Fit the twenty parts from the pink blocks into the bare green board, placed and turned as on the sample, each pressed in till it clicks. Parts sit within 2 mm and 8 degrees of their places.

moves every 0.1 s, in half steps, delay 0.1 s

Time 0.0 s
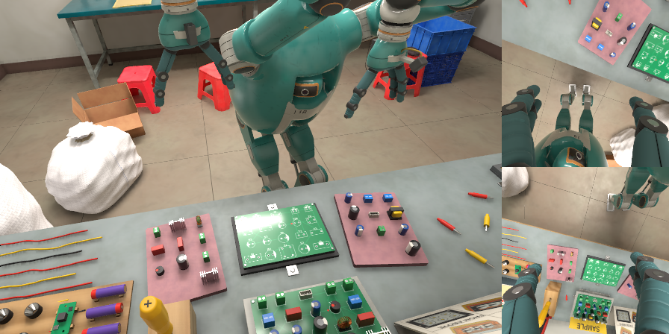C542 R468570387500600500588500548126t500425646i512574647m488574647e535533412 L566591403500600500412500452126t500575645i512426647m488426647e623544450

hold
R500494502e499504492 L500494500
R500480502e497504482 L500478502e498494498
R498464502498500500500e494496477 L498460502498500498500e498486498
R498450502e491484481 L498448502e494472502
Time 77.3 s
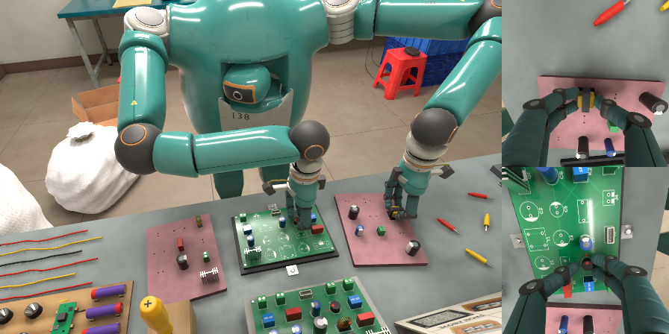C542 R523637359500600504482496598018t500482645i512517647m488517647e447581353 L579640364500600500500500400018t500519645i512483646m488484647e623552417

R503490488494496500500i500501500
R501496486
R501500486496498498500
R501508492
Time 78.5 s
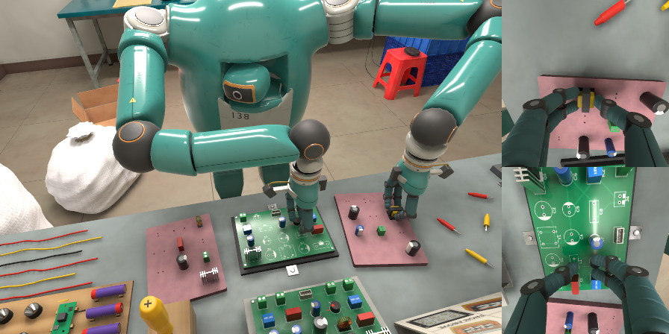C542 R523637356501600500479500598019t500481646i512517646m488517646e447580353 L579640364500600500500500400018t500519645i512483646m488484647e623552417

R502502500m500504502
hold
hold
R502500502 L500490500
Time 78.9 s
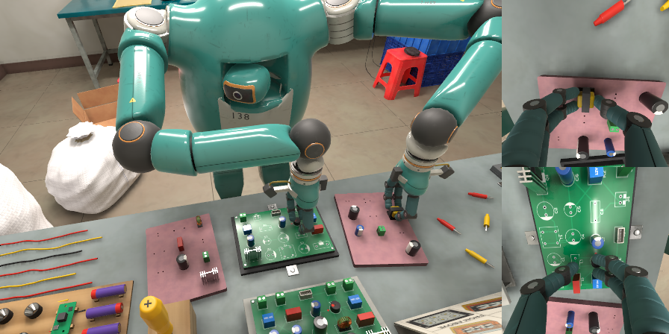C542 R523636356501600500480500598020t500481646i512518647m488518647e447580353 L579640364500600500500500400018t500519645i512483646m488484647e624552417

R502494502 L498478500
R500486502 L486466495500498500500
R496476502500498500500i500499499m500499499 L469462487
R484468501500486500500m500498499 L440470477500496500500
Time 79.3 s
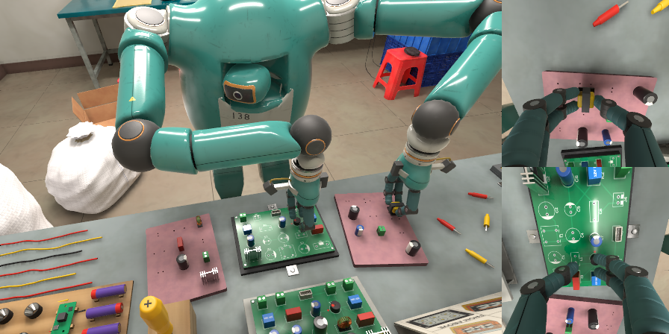C542 R523633357502600500479500598021t500481646i512519648m488520648e447578353 L576634363500600500501500400018t500519645i512483646m488484647e623549416

R464466501500470500500m500498499 L414482469502492500500e458500430
R431470504500446500500 L395490459500492500500e443504415
R403480508502422502500 L387496457500492498500e433512412
R387490509502410502500 L385498459500492500500e422516417
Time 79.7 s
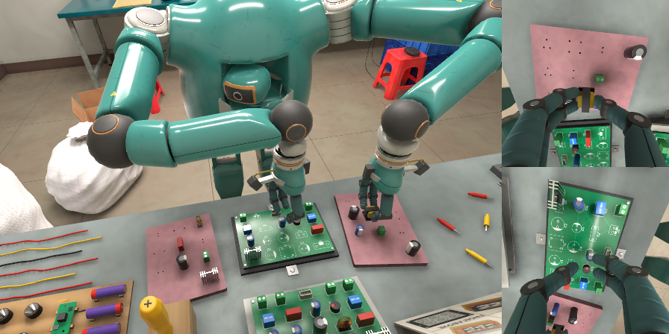C542 R509627357501600499442501582020t500481646i512518647m488518647e433574350 L554631355500600501507501400018t500519645i512483646m488484647e611551399

R383496509502406500500 L385498459500492500500e416514423
R381498510502404500500 L385500457500490500500e410512428
R381502510502404502500 L387504459500490500500
R387498509502406502500 L395500459498492500500
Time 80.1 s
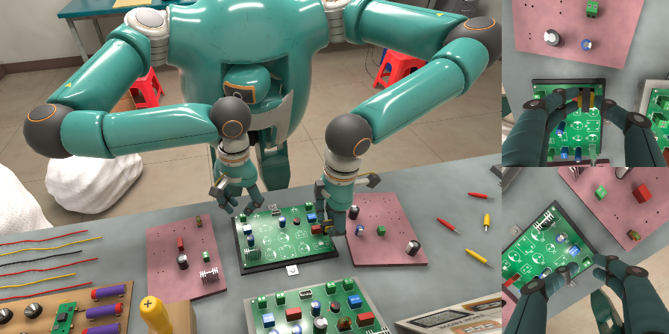C542 R483626359501600499403501523020t500481646i512518647m488518647e406569355 L528631346500600501514501401018t500519645i512483646m488484647e591554383

R395502510502412502500 L407502464500494502500
R421510508502434502500 L432510474500496502500
R452516504502458502500 L459520485498496500500
R478520500502480502500 L483522493
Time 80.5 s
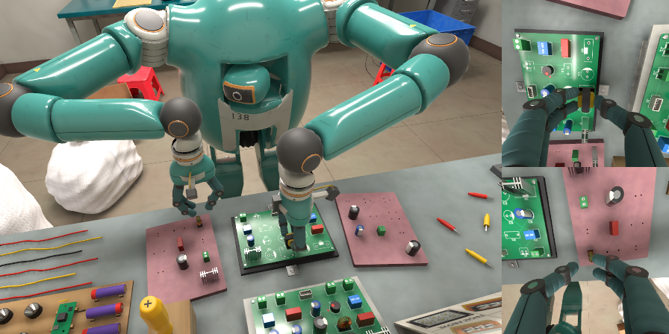C542 R465628360500600500404500472020t500481646i512518647m488518647e390565364 L513633340500600501518501402018t500519645i512483646m488484647e576557376

R494518500 L496520498
R500510500500500500500 L502512500
R502504500
hold
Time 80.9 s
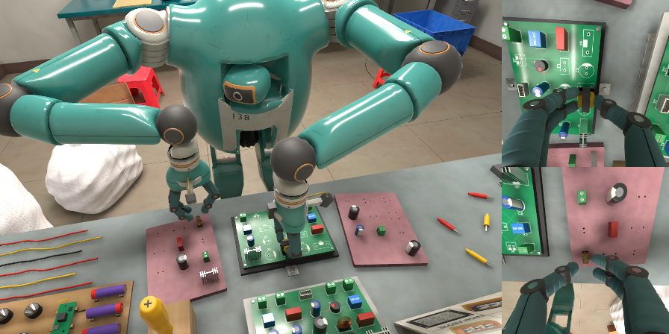C542 R464631360500600500405500470020t500481646i512518647m488518647e389566364 L512636340500600501519501402018t500519645i512483646m488484647e575559376

hold
R500510502500502500500i500499500m500499500 L500504500
R500520502500504500500 L500508500502500500500
R500526502 L500508502
R500528500 L500504502
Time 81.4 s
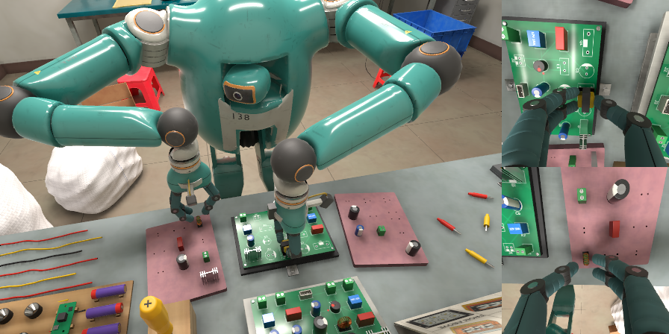C542 R464634360500600500404500472019t500481646i512518647m488518647e389569364 L512637340500600502519502402018t500519645i512483646m488484647e575560376

R500526500 L500504500
R500520502 L500506500
R500514500 L500506500
R500508500
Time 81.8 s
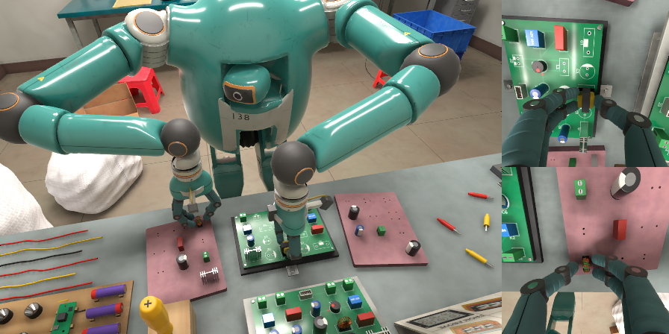C542 R464639361500600500404500472019t500481646i512517647m488517647e389571365 L512638340500600502519502402018t500519645i512483646m488484647e575560376

L500502500
hold
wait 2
Rt500506500i500494500m500495500 L500506500
L500510500
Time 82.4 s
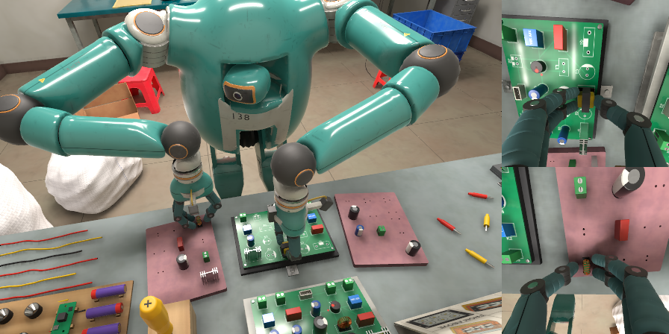C542 R464639361500600500404500472019t500481646i512517647m488517647e389571365 L512639340500600502519502402018t500519645i512483646m488484647e575561376

Rt500506500i500494500m500495500 L500516500
Rt500506500i500494500m500495500 L500520500
Rt500501500i500498500m500495500 L502520500
Rt500506497i500494497m500495498 L500516500
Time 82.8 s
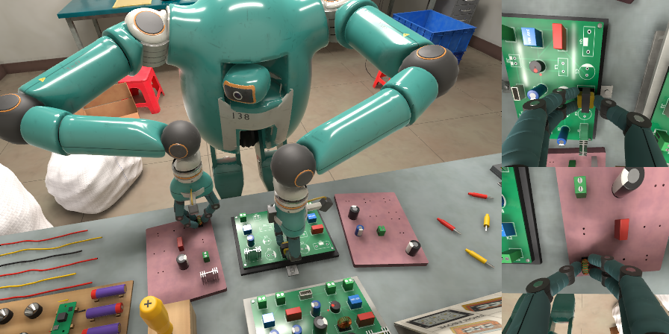C542 R464639361500600500404500472008t500488646i512512648m488513647e389571365 L512639340500600501519501402018t500518645i512483646m488484646e575561376

Rt500512494i500489495m500491496 L500506500
Rt500518491i500486493m500487494 L500494500
L500494500
Ri500486494
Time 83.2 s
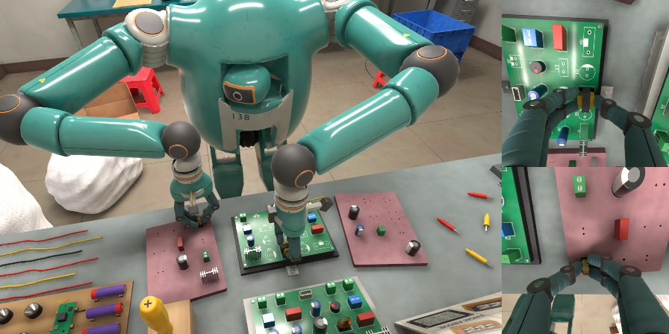C542 R464640361500600500404500472005t500489645i512511647m488511647e389572365 L512639340500600502519502402018t500519645i512483646m488483647e575561376

hold
R500500500m500487494
R500498500 Lt500487495i500510496m500511496
R500490500 L500498500t500495499i500504499m500504499
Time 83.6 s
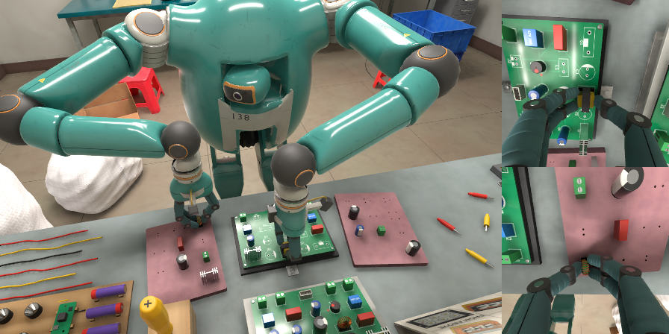C542 R464639360500600500404500472005t500489645i512511647m488511646e389571365 L512639340500600502519502402019t500519645i512483646m488483647e575561376

R500480500 L500502500t500501500i500499500m500499500
R500468502 Lt500502500i500498500m500498500
R502462500 Lt500503500i500497500m500497500
R504468498500502500500 Lt500504500i500496500m500496500
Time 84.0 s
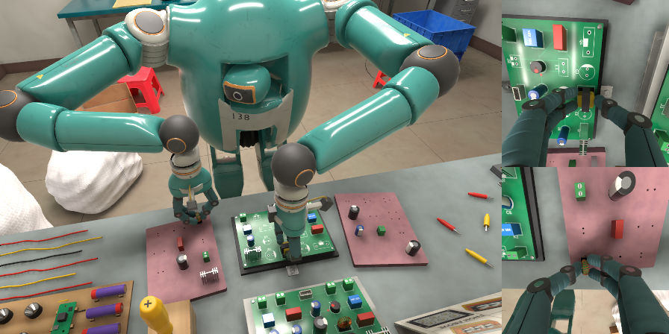C542 R464634361500600500404500472005t500489645i512511647m488511646e389568364 L512639340500600501519501402023t500521645i512481647m488481647e575561376

R508478499500506500500 L500500500i500495500m500495500
R526488496502520500500e525496484 L500490500i500497500
R547496492502536500500 L504480500500498500500
R569498488502554502500 L520472500500488500500
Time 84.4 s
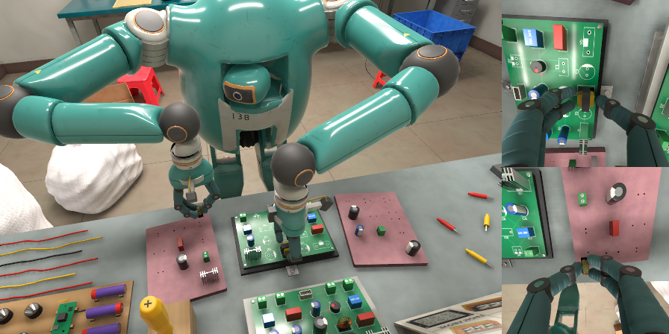C542 R468629360500600501402500483005t500489645i512511647m488511646e394567361 L512637340500600501519501402031t500525646i512477647m488476647e575559376

R585502487502568502500 L542470501500476500500
R595500486502574502500 L578474500500454500500
R595500486502576502500 L610484499500434500500
R596500484502576502500 L628494500500426500500
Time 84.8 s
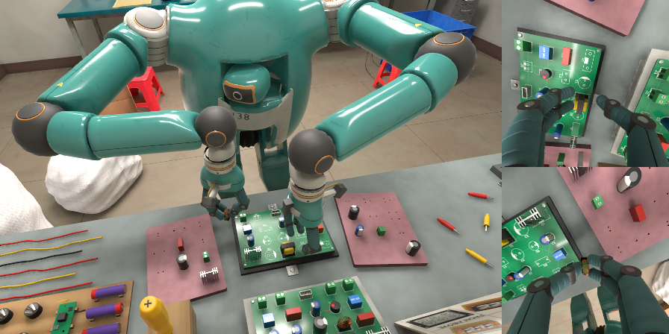C542 R487629357499600504406498533005t500489645i512511647m488511646e414573353 L525632340500600501544501410031t500525646i512477647m488476647e588555382

R598502484502576504500 L632498501500422500500
R595502486502576504500 L632500501500420498500e576484554
R593500486500576504500 L633500499498420498500e568484556
R588500485500570504500 L631500499498424498500e560490555
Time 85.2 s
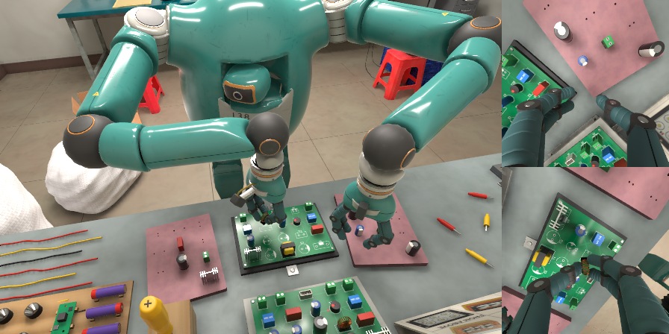C542 R509630354499600507440494580005t500489645i512511647m488511646e436576351 L555631340500600501587500451031t500525646i512477647m488476647e606552394

R577502488500560504500 L620500500500430500500e548492550
R553514492500544502500 L588500499500446500500
R531522494500526500500 L556502501500466500500
R512524497500512500500 L526508500500484498500
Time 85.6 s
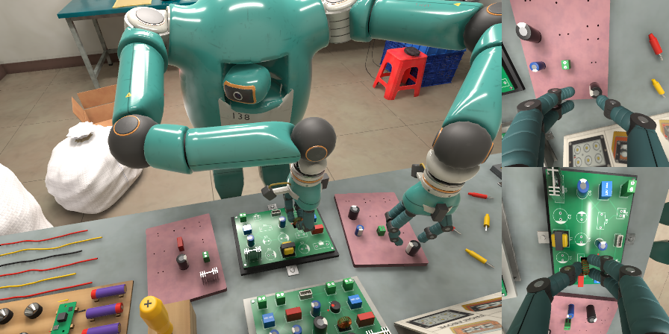C542 R523632352499600508476492597005t500489645i512511647m488511646e449577353 L578631339500600500600500497031t500525646i512477647m488476647e614551402

R504518498 L506512498
R500512500
L500504500
hold
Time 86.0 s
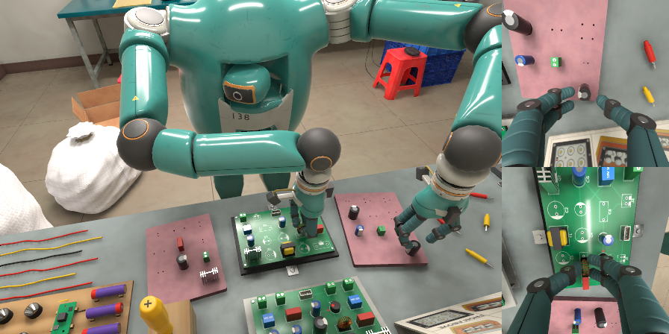C542 R524635352499600508479492597005t500489645i512511647m488511646e449579353 L580633339500600500600500501031t500525646i512477647m488476647e614552402

hold
R500504500496504500500 L498512500t500498499i500502499m500503499
R500508500492506497500 L498524500t500493498i500506498m500507498
R500508500494504498500 L500522500t500498499i500502499m500503499
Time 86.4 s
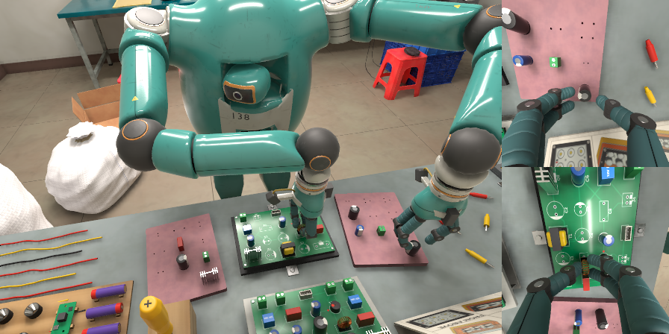C542 R524636352501600505481495598005t500489645i512511647m488511646e448579353 L580636339500600500600500501027t500522645i512479646m488479646e614554402

R500504500 L502514500t500493499i500505499m500506499
R500504500 L500510500t500500501i500500501m500500501
R500506500 L500506500t500495499i500504499m500504499
R500506500 L500502500t500503501i500498501m500497501
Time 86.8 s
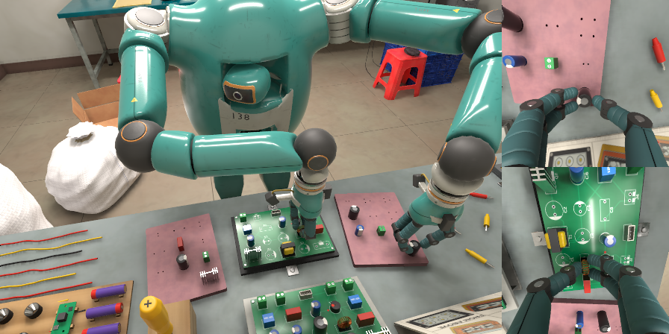C542 R524637352501600505482496598005t500489645i512511647m488511646e448580353 L580638339500600500600500501020t500518644i512482646m488482646e613555401

hold
R500502500
hold
hold
hold
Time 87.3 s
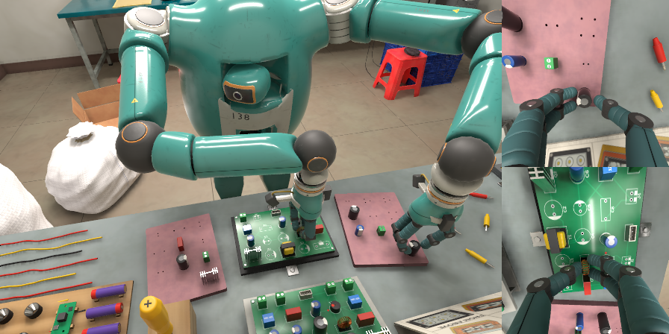C542 R524638352501600505482496598005t500489645i512511647m488511646e448580353 L580638339500600500600500501024t500521645i512480646m488479647e613555402

R500506500 Lt500496500i500505500m500505500
R500510500
R500514500 Lt500496500i500505500m500505500
R500518500 Lt500496500i500505500m500505500
R500520500 L500502498t500501500i500505500m500506500
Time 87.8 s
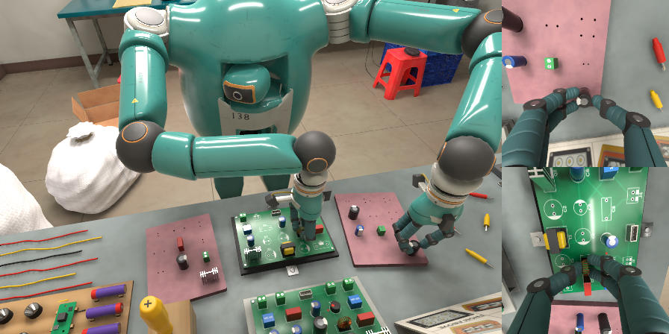C542 R525638352501600504482496598004t500490645i512511647m488511646e448580353 L580638339500600500600500501016t500518645i512485647m488484647e613555402

R500516500 Li500502500m500500499
R500504502 Lt500493498i500504499m500505498
R500492502 Lt500485495i500507497m500508497
R500492500 Lt500481492i500511495m500512495
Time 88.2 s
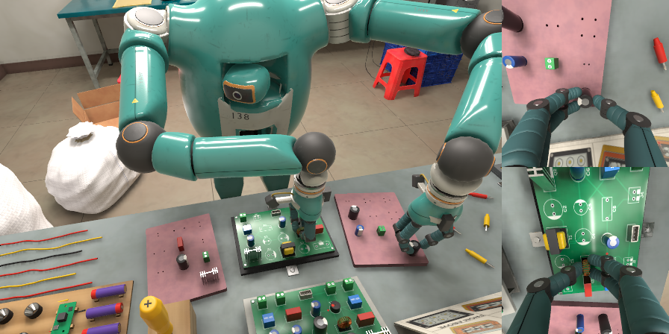C542 R524638352501600504482496598005t500490644i512511647m488512646e448580353 L580638339500600500600500501014t500517645i512487647m488486646e613555401

Lt500483493i500512495m500513495
Li500513495m500514495
hold
Rt500512494i500489495m500491496 L500498500
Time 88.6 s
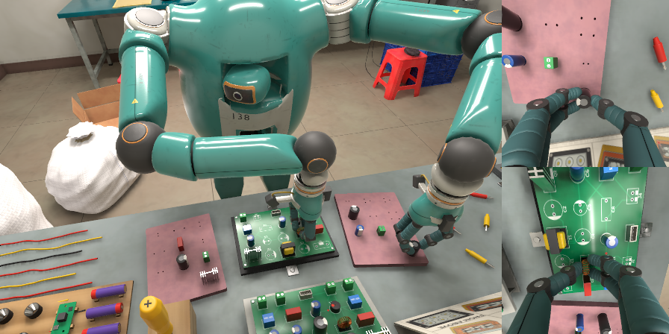C542 R524638352501600505482496598005t500489645i512511647m488511646e448580353 L580638339500600500600500501012t500515645i512487646m488486647e613555401

R500498500t500504498i500496499m500497499 L500490500
R500500500t500499500i500501500m500501500 L500478502500502500500
Rt500498500i500502500m500502500 L498468502
R500502500t500497500i500503500m500503500 L494462502500506500500
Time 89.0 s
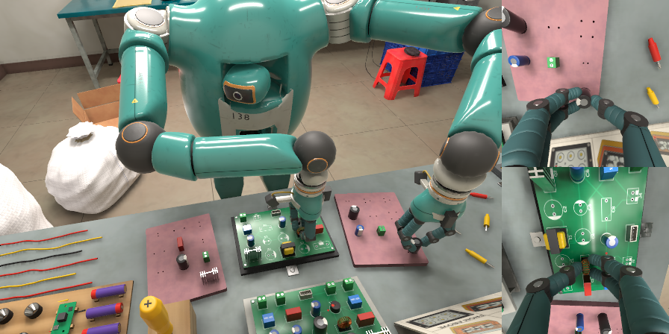C542 R524638352501600504482496598009t500487645i512513647m488514647e448580353 L580634339500600500600500500012t500515645i512487646m488486647e614553402

Rt500496500i500504500m500504500 L484464501500518500500
R500500500t500495500i500504499m500504500 L474472504500534500500
R500490500m500502500 L457482507502552500500
R498480500 L443492507502568500500
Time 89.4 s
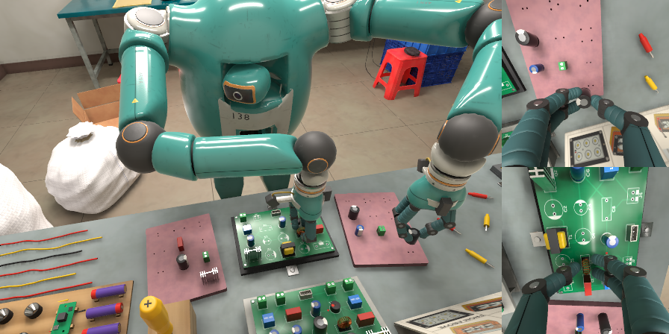C542 R525637352501600505482496598018t500483645i512517647m488517647e448580353 L574627340500600500597500475012t500515645i512487646m488486647e613550401

R488470499500492500500 L431498508502584500500
R476464498500482500500 L425500508500594500500e472498472
R452470496500466500500 L421500510500596500500
R430482494500452498500 L419500511502596500500
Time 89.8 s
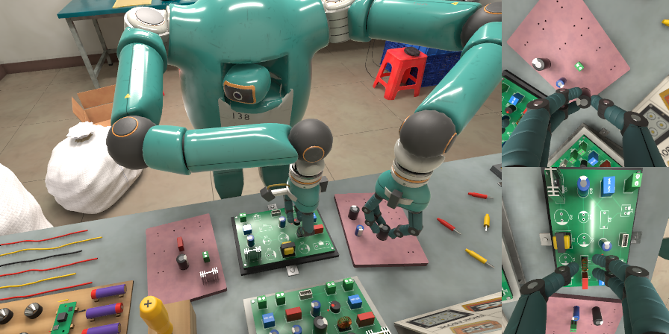C542 R519630351501600504468497595019t500482645i512518646m488517647e443576352 L558627342501600500559500419012t500515645i512487646m488486647e607550395

R412494493500438498500 L419502511502598500500
R402496492500430498500 L421498510502598500500
R396498492500426498500 L421498510502598500500
R396500492500426498500 L421500510502596500500e455500466
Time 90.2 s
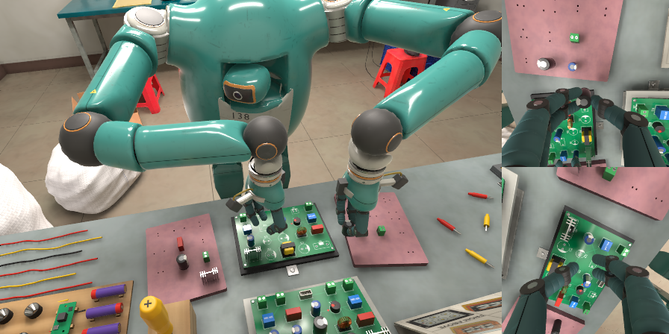C542 R498629349501600503426499567019t500482645i512518646m488517647e422573352 L540627345501600501487501401012t500515645i512487646m488486647e598552388

R396500492500426500500 L421502512502598500500e450500468
R398500492500426500500 L423500512502598500500e448504470
R398498490498426498500 L425498508502594502500e448504472
R398500492500428500500 L429504510502588502500
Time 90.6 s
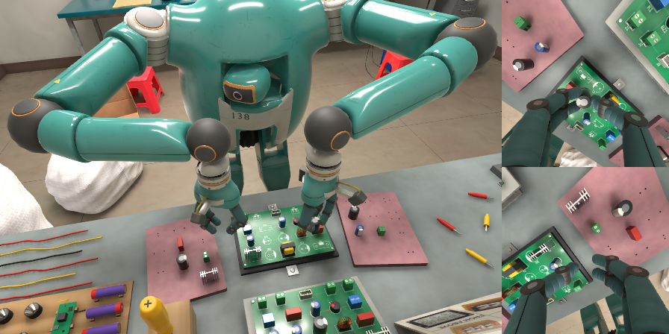C542 R475629347501600501401500517019t500482645i512518646m488517647e400568358 L523627347501600501424502435012t500515645i512487646m488486647e587553381

R408498493500434500500 L439504509500576500500
R422498494500444500500 L451508506500560500500
R446502496500460500500 L468520503502540500500
R468504497500474500500 L482528503502524500500
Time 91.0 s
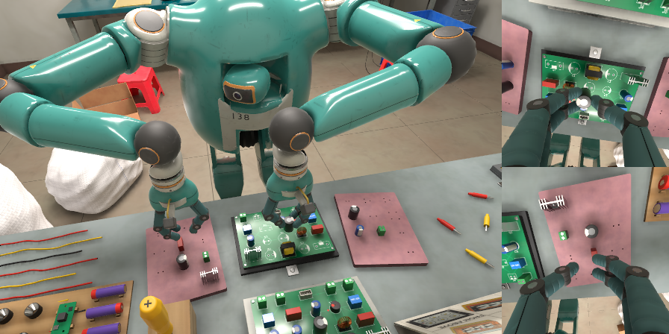C542 R458629345500600500403500475019t500482645i512518646m488517647e386564366 L511629349502600501403502477012t500515645i512487646m488486647e578555377

R486508499 L494528500500512502500
R496512500 L500522500
R500508500500500502500 L500512500
hold
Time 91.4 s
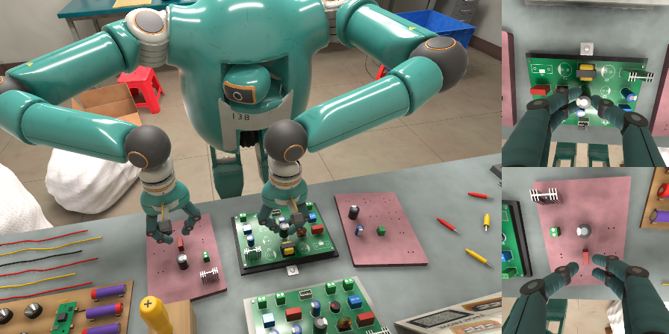C542 R456631345500600500405500470019t500482645i512518646m488517647e384564367 L510634349501600501402501482012t500515645i512487646m488486647e577558377

R500500500 L500500500
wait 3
L502500500500500498500
hold
hold
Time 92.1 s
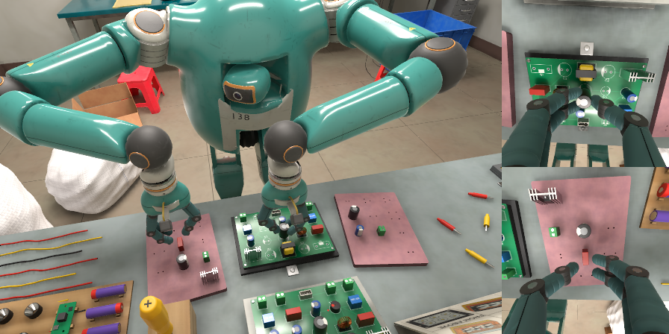C542 R456631345500600500405500470019t500482645i512518646m488517647e384564367 L511634349502600501402502482012t500515645i512487646m488486647e577558377

R500510498500498500500 L500504500500498500500
R500518498 L500506498
R498524500500498500500 L502508498500498500500
R498528500
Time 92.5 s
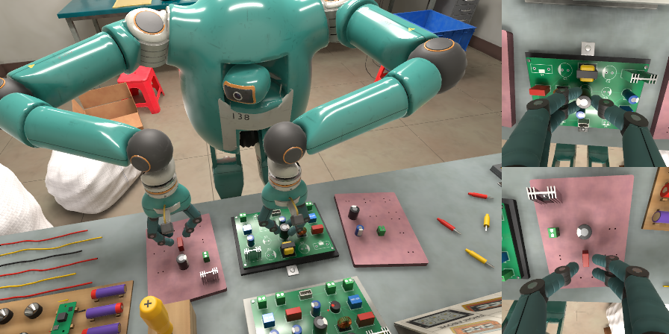C542 R456634345500600500405500469019t500482645i512518646m488517647e385566367 L511635349502600501402502481012t500515645i512487646m488486647e577558377

R500526500 L500504500
R500518500 L500504500
R500512500 L500506500
R500508500 L500506500
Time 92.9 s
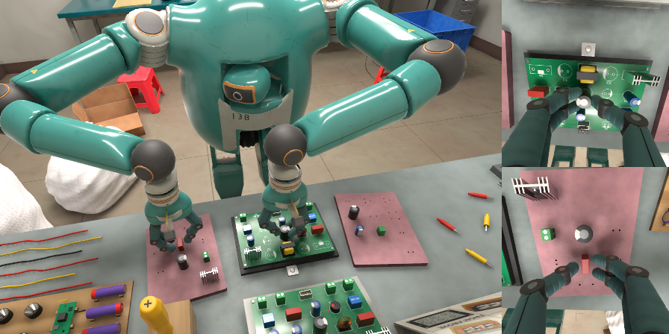C542 R456639345500600500405500469019t500482645i512518646m488517647e385568367 L511636348502600501402502480012t500515645i512487646m488486647e577559377

hold
R500502500
hold
hold
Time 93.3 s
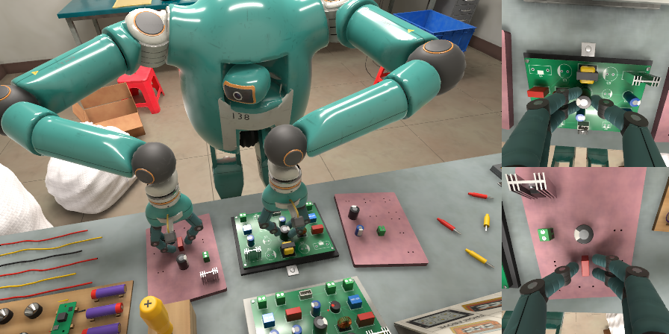C542 R456640345500600500405500469019t500482645i512518646m488517647e385568367 L511636348502600501402502480011t500515645i512487646m488486647e577559377

L498504500
L498502500
L498502500500500502500
hold
L502500498
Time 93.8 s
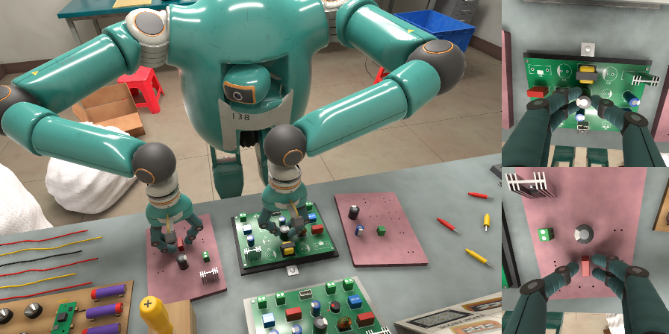C542 R456640345500600500405500469019t500482645i512518646m488517647e385568367 L510636348501600501402501480012t500515645i512487646m488486647e577559377

L502498500
hold
L502500502
L500500502
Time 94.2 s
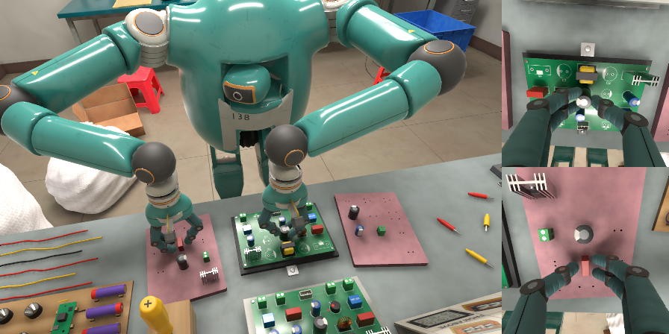C542 R456639345500600500405500469019t500482645i512518646m488517647e385568367 L511636348501600501402501480012t500515645i512487646m488486647e577559377

hold
L498500500t500485494i500513494
hold
hold
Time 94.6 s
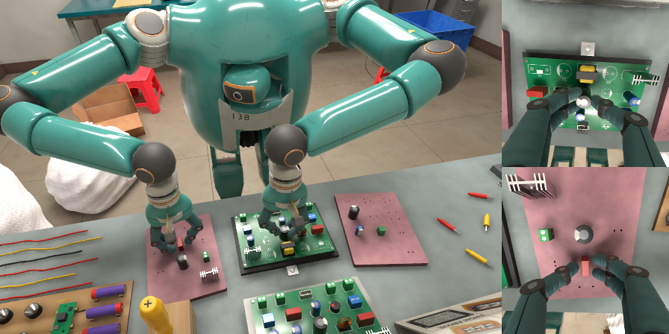C542 R456639345500600500405500469019t500482645i512518646m488517647e385568367 L511636349501600501402501480012t500515645i512487646m488486647e577559377

L500502500
L500504500
hold
L500502500
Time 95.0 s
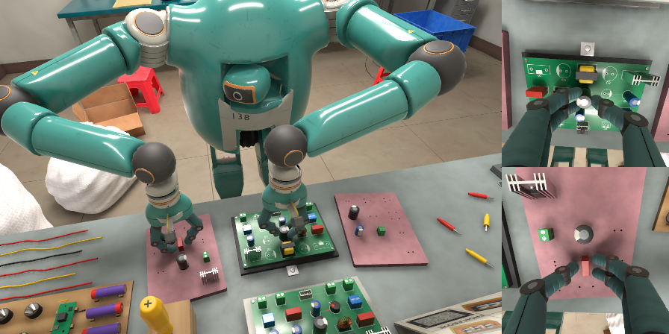C542 R456639345500600500405500469019t500482645i512518646m488517647e385568367 L511636349501600501402501480012t500515645i512487646m488486647e577559377

hold
hold
hold
Rt500504500i500495500m500495500 L500506500
L500512500
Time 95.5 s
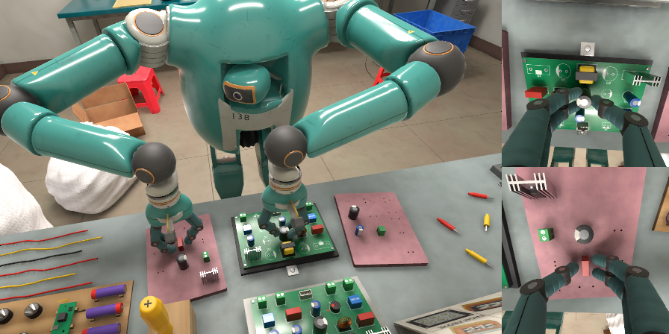C542 R456639345500600500405500469017t500483645i512517646m488516647e385568367 L511637348501600501402501480011t500515645i512488646m488486647e577559377

Rt500504500i500495500m500495500 L500516500
Rt500504500i500495500m500495500 L502520500
Rt500504500i500495500m500495500 L502520500
Rt500501500i500499500m500499500 L502516500
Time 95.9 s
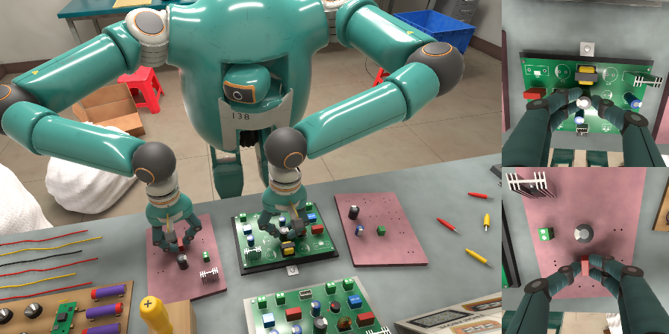C542 R456639345500600500405500469008t500487646i512512647m488512647e385568367 L510637348501600500402501480011t500515645i512488645m488487646e577560377

Rt500506497i500495497m500495497 L502504500t500484493i500512496
Rt500512494i500491495m500490495 L502494500
Rt500516492i500488494m500487494 L500494500
L500494500
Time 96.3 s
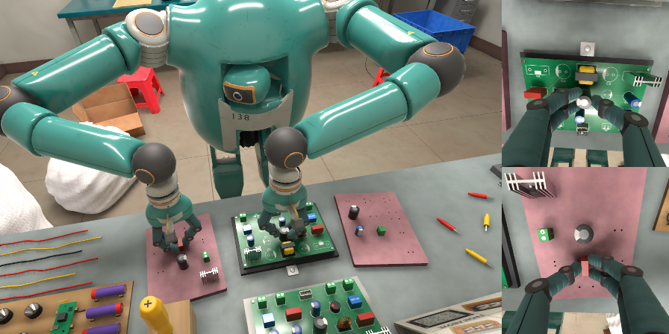C542 R456640345500600500405500469006t500488645i512511646m488511646e385568367 L511637348501600501402501480011t500515645i512488646m488486647e577560377

hold
Ri500489496
R500498500 Lt500487495i500509496m500510496
R500490500 L500498500t500496499i500503499m500503499
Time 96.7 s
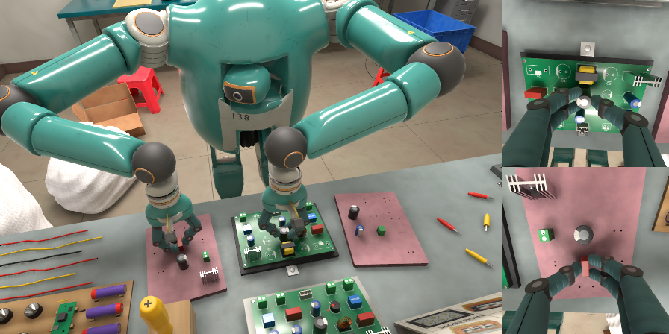C542 R456639345500600500405500469006t500488644i512511646m488511646e385568367 L511637348501600501402501480012t500516645i512488646m488486647e577560377

R500480500 L500500500t500501500i500499500m500499500
R500470502e498478500 L500502500t500502500i500498500m500498500
R502464500 Lt500503500i500497500m500497500
R504468500500504500500 Lt500504500i500496500m500496500
